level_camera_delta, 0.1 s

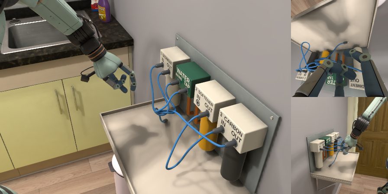R -74 545 812, 53 84 -6, 40 -19 90, 31, tips 0 29 102, 18 10 146, -18 10 147. Camera 1564, -1 58 82, 100 2 0

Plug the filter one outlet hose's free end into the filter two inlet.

R498536505486488502499t500500500i501499499m500500500
